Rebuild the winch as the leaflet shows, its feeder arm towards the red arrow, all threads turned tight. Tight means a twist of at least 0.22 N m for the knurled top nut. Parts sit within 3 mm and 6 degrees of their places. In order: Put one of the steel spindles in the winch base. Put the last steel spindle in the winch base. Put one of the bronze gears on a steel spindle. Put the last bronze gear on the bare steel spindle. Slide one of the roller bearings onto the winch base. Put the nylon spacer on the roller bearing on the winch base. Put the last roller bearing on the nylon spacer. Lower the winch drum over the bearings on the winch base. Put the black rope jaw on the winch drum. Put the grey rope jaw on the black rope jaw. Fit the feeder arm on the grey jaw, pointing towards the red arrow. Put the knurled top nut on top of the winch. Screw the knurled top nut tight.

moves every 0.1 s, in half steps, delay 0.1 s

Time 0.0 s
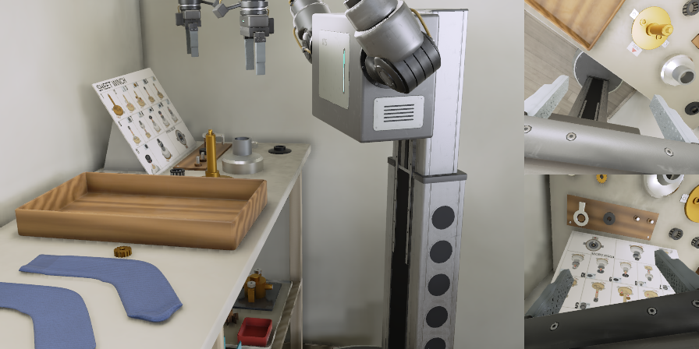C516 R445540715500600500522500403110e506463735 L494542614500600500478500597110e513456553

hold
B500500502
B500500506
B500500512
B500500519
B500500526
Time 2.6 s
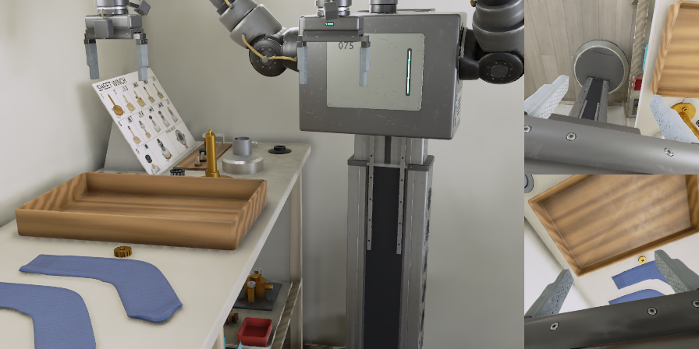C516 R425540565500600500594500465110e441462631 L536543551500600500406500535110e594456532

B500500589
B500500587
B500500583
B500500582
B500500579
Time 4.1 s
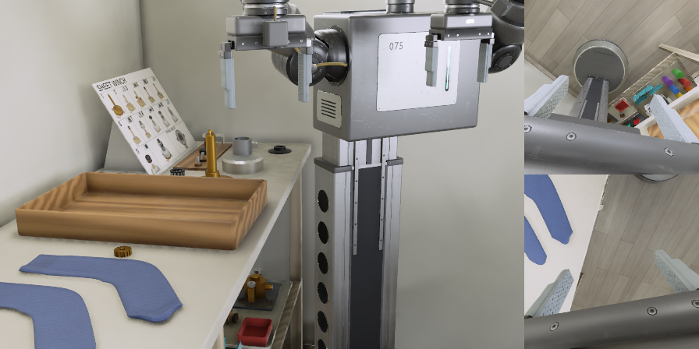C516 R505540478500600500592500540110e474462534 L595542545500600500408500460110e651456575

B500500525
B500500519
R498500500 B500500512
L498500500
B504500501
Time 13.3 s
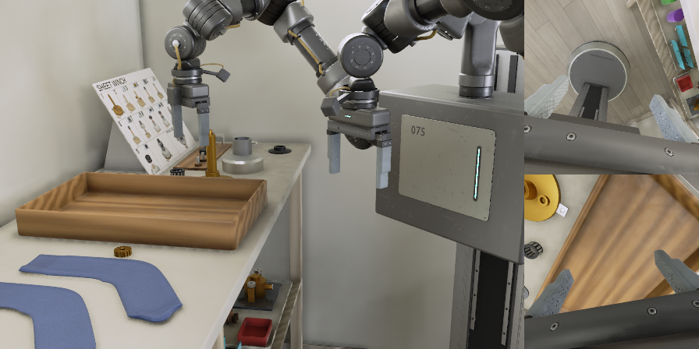C516 R457577586500600500558500418110e505500627 L540580511500600500442500582110e581494461

R479522532496510491500
R467536553495518485500e477522506
R459546575494524481500e470528505
R453556600494530479500e465536506
R454564624494534479500e461546511
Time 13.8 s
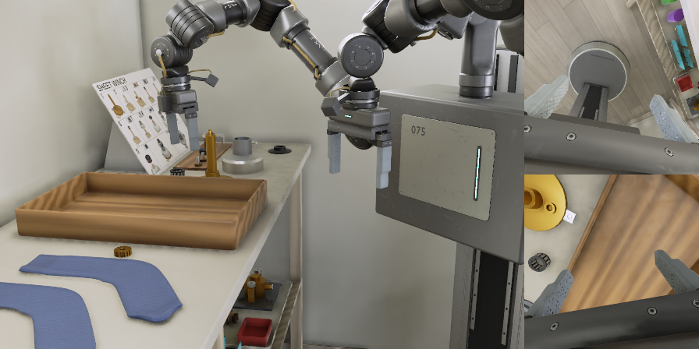C516 R450585598512599495545491411110e499506629 L540580511500600500442500582110e581494461

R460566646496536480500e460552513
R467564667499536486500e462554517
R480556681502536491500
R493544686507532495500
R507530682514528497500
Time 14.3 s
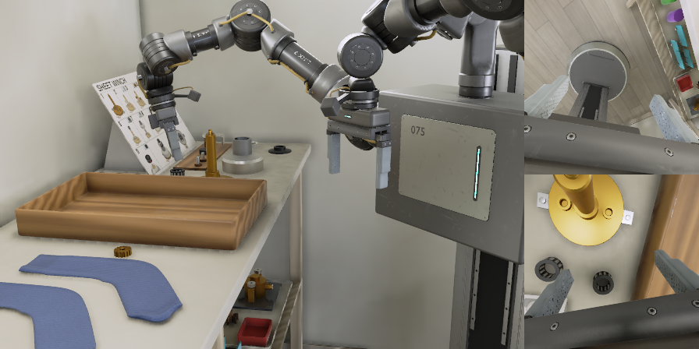C516 R442600637522597487514484402110e490520633 L540580511500600500442500582110e581494461

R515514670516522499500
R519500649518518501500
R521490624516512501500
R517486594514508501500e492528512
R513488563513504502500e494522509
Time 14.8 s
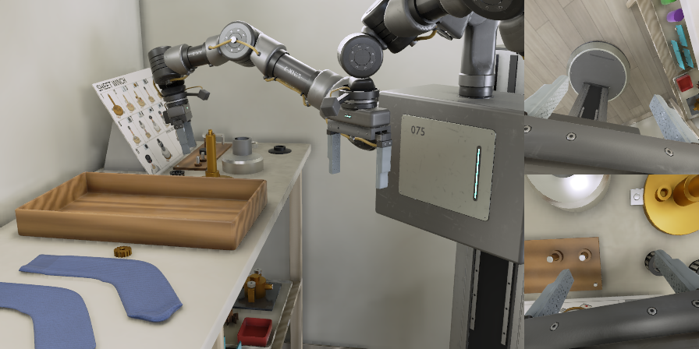C516 R447602675521598495497496400110e486530637 L540580511500600500442500582110e581494461

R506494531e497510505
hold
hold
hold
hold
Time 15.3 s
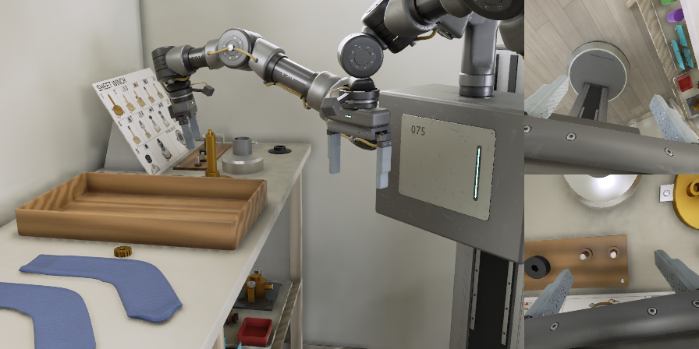C516 R448601681521598499496500400110e486531637 L540580511500600500442500582110e581494461

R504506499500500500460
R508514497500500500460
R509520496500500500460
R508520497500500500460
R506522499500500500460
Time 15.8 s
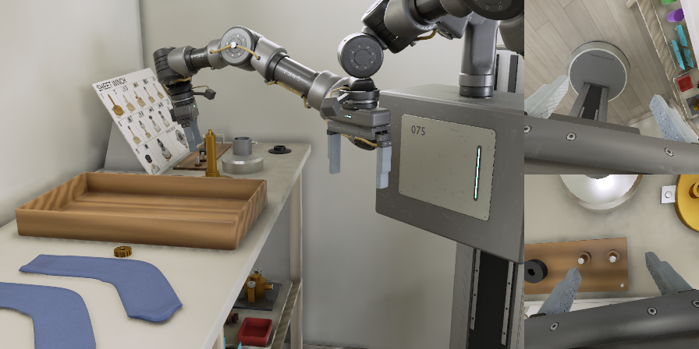C516 R449604681521598499496500400073e488531640 L540580511500600500442500582110e581494461

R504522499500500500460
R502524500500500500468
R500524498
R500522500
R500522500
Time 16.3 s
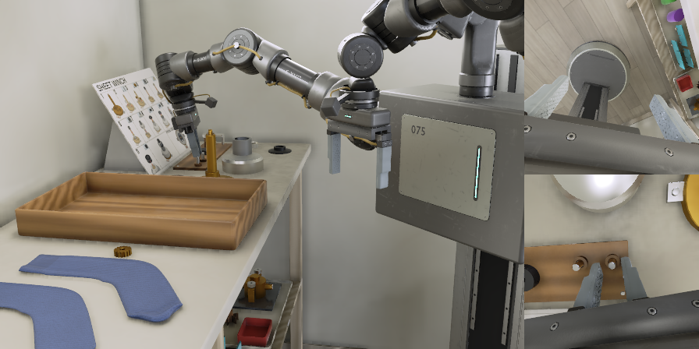C516 R449610681521598499496500400026e489533643 L540580511500600500442500582110e581494461

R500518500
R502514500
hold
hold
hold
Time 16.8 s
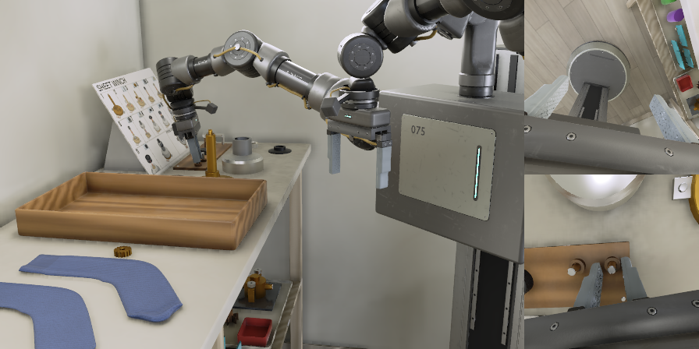C516 R450613681521598499497500400026e489534644 L540580511500600500442500582110e581494461

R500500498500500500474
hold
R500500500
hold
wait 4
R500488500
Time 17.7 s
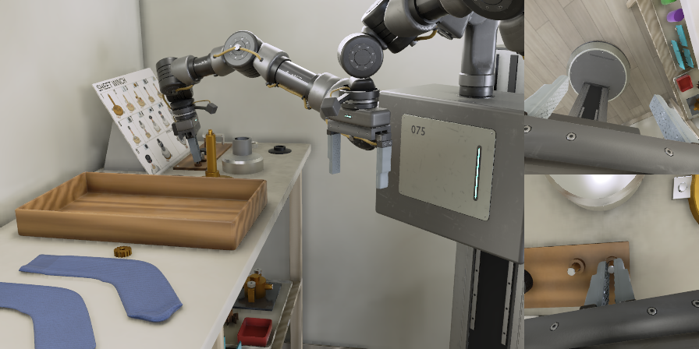C516 R449613681521598499497500400009e489534644 L540580511500600500442500582110e581494461

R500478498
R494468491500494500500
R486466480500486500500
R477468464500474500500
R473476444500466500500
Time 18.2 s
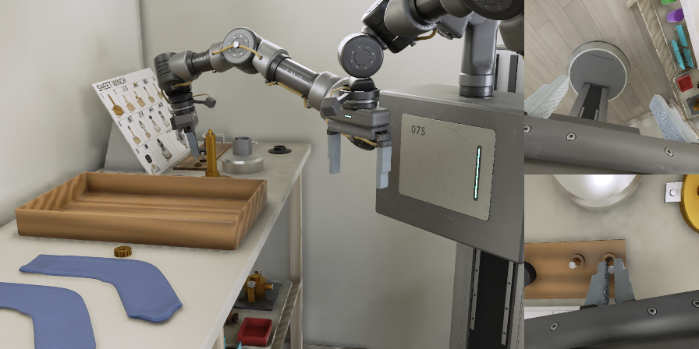C516 R448607678521598501503500400009e488530639 L540580511500600500442500582110e581494461

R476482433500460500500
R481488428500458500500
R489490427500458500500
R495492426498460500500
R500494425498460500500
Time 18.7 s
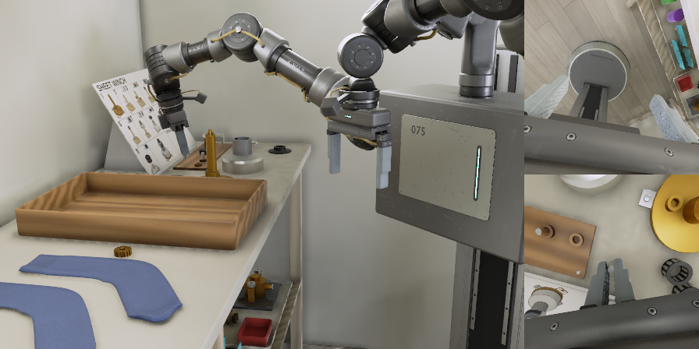C516 R443604661520598508537500407009e490520634 L540580511500600500442500582110e581494461

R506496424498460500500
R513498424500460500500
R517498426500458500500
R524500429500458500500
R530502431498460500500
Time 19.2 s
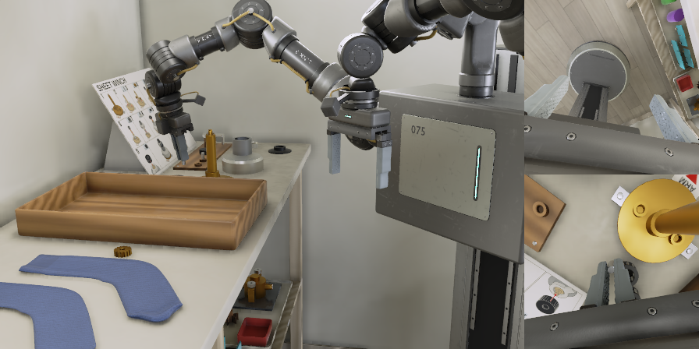C516 R445603643515598515567500426009e496512632 L540580511500600500442500582110e581494461

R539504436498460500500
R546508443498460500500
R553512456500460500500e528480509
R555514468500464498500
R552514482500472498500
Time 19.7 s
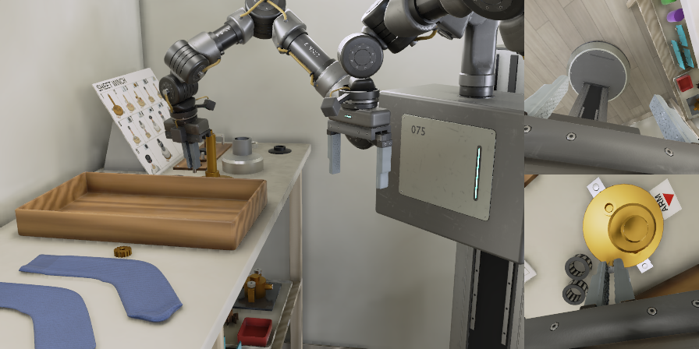C516 R454605629510598518587501451009e501508634 L540580511500600500442500582110e581494461

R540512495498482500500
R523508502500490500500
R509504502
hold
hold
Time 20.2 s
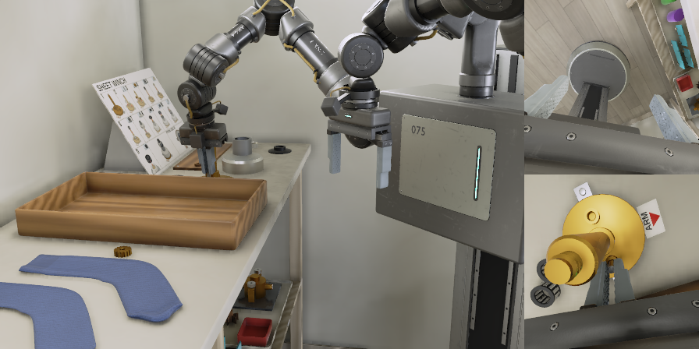C516 R462607627507598520594500465009e506507638 L540580511500600500442500582110e581494461

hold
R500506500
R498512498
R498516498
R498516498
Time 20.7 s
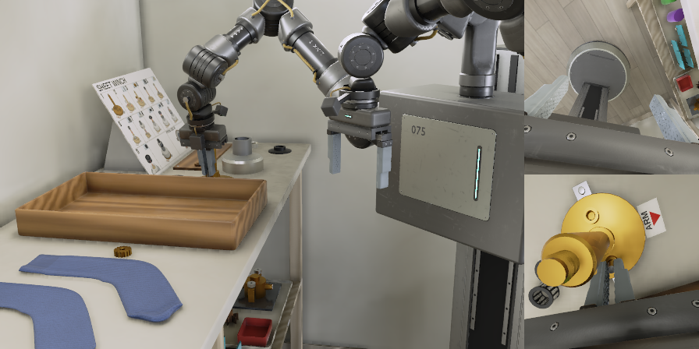C516 R462609627507598520594500465009e504508638 L540580511500600500442500582110e581494461

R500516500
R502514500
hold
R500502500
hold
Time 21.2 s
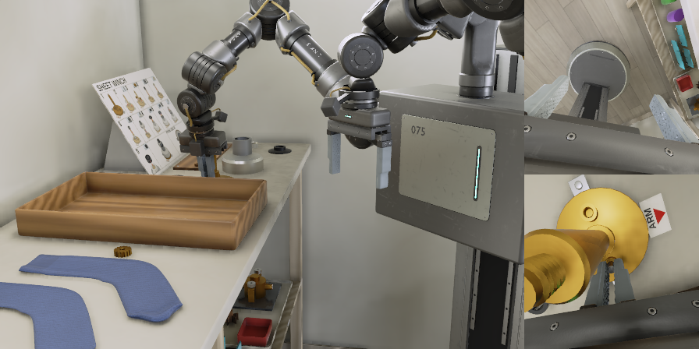C516 R462612627507598520594500465009e503509638 L540580511500600500442500582110e581494461

hold
R500500500500500500510
R500500500500500500507
hold
hold
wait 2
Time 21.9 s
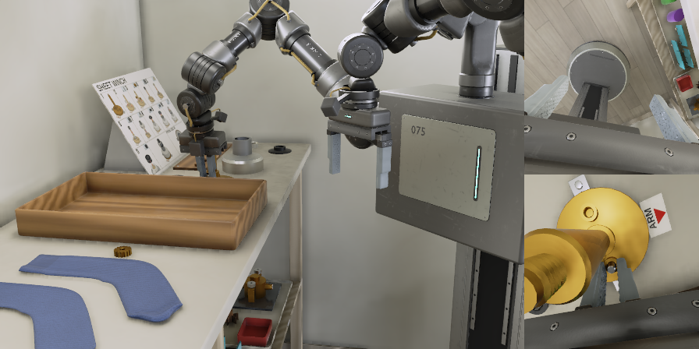C516 R462612627507598520594500465016e503509638 L540580511500600500442500582110e581494461

R500490498500500500510
R499476492
R492462489500498500500
R486456490500494500500
R474456503502484500500e504490489
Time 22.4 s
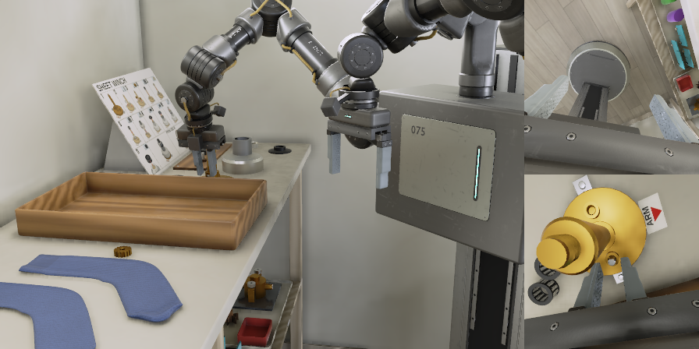C516 R461607626507598520594500465026e504507637 L540580511500600500442500582110e581494461

R465464523504472499500e499496494
R462472539506464497500e499496494
R464476547506462499500e501494496
R467478551506460499500e504506511
R469478552506460501500e508506519
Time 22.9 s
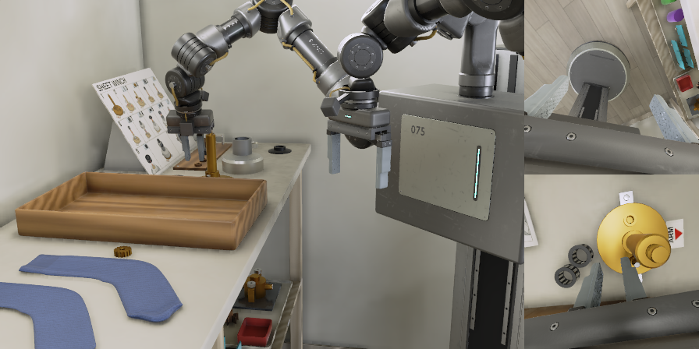C516 R453599633503597524600500491026e505505635 L540580511500600500442500582110e581494461

R474480558506460501500
R476482559506460501500
R478482559507460503500
R480482559507460503500
R482482558507460503500
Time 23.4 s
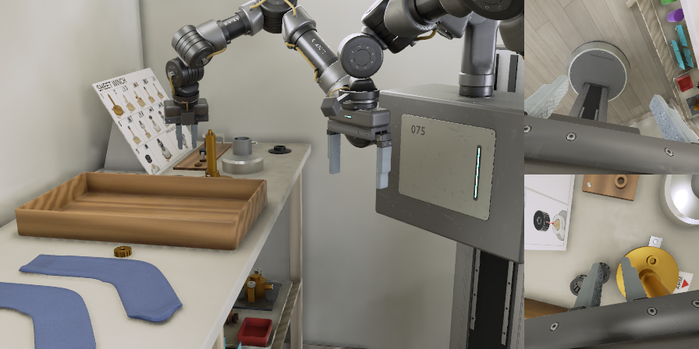C516 R446594648492596528597500526026e508505639 L540580511500600500442500582110e581494461

R485484560507460503500
R487484561507460503500
R491486561505460503500
R493488560505460503500
R495490560505460505500
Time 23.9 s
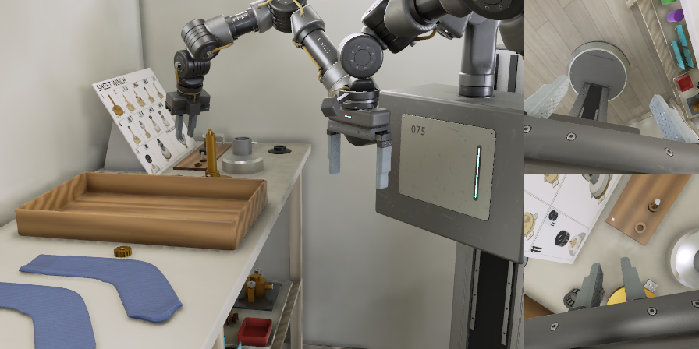C516 R443590664479594527580500560026e517506647 L540580511500600500442500582110e581494461

R497492562505458505500
R499496561505460505500
R503500560505460505500
R507502560503460506500
R512508557503460506500
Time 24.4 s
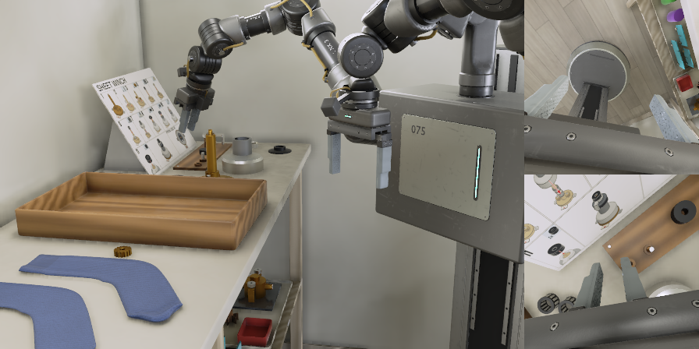C516 R443590678468592522557500582026e524508654 L540580511500600500442500582110e581494461

R516514554503460506500
R521522547503460506500
R524530540503460506500
R528538531501462506500
R528540521501464506500
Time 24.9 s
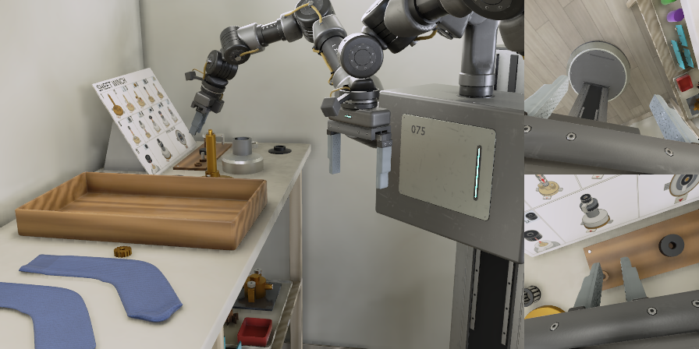C516 R448596691457590510522500598026e537515665 L540580511500600500442500582110e581494461

R529540513501468506500
R526536507501476504500
R519526503500484502500
R508514501
R502504500
